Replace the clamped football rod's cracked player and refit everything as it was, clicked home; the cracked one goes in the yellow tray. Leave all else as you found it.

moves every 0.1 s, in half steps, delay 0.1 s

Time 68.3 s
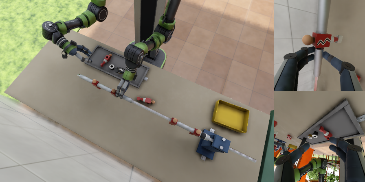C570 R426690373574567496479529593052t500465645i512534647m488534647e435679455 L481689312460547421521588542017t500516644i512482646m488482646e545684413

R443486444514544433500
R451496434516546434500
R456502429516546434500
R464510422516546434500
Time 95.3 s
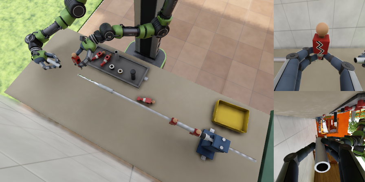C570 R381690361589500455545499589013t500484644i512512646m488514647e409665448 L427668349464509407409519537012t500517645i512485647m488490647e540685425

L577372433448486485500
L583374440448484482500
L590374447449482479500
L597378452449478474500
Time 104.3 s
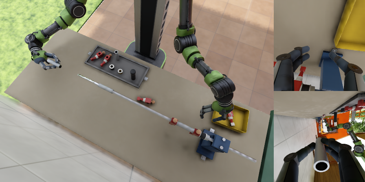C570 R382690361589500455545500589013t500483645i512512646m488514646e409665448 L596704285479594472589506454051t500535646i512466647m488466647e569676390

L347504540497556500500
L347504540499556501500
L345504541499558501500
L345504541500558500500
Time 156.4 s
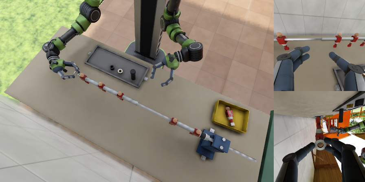C570 R412689345589500455545500589023t500480645i512520647m488521646e429675449 L531677329442534426421500562051t500535645i512466647m488466647e556686438

R504498502
R511498498501498501500
R522498491501498504500
R526496487
R530498486
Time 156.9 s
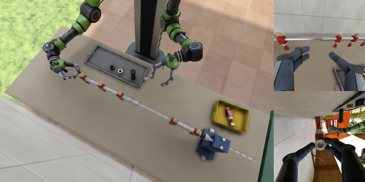C570 R415689344590501456544500590023t500480645i512520647m488521646e430675449 L531677329442534426421500562051t500535645i512466647m488466647e556686438

R536498483
R542500481
R533500486
hold
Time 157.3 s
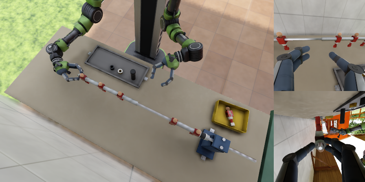C570 R421689341590502456544501590023t500480645i512520647m488521646e432676448 L531677329442534426421500562051t500535645i512466647m488466647e556686438

hold
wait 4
R501498499
hold
hold
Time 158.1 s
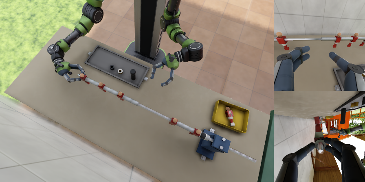C570 R422689341590502456544501590023t500480645i512521647m488521646e433676448 L531677329442534426421500562051t500535645i512466647m488466647e556686438

hold
Rt500505499i500494498m500495499
R503500500t500502500i500498500m500498500
Rt500499500i500501500m500501500
Rt500498500i500502500m500502500
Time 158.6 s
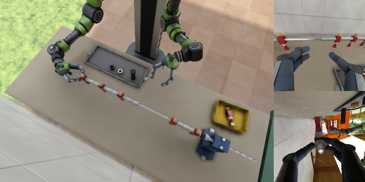C570 R422689341590502456544501590025t500480645i512521647m488521646e433676448 L531677329442534426421500562051t500535645i512466647m488466647e556686438

Rt500497500i500503500m500503500
R498498504t500496500i500504500m500504500
R474498516t500488500i500512500m500512500
R449496533500498503500t500489500i500510499m500509500
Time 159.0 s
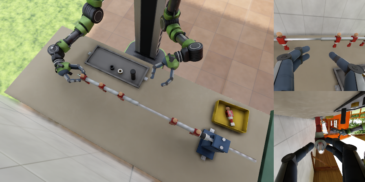C570 R422689341590502456544501590033t500476645i512525647m488525647e432676448 L531677329442534426421500562051t500535645i512466647m488466647e556686438

R438494557497490514500
R449490574493480528500t500496500m500502500
R481486586490470545500i500501500m500501500
R512482587488462557500
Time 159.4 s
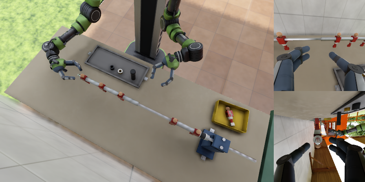C570 R413689350592509461538506592051t500466645i512534646m488533647e428675450 L531677329442534426421500562051t500535645i512466647m488466647e556686438

R537484582486456564500
R552488574486454567500
R562498562484452569500
R570506550484452569500
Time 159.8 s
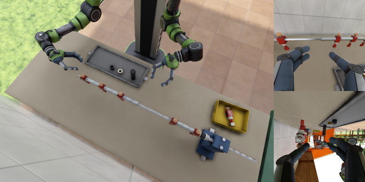C570 R418687363589540481510523597052t500465645i512534646m488534647e431677453 L531677329442534426421500562051t500535645i512466647m488466647e556686438

R579516533483452567500
R588522519483454567500
R596528510484454566500
R599532507486454567500
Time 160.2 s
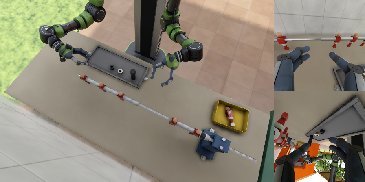C570 R431691369570572497474529592052t500465645i512534646m488534647e439680453 L531677329442534426421500562051t500535645i512466647m488466647e556686438

R600536506486454567500
R600536503483454567500
R600538503483454567500
R599538504484456566500
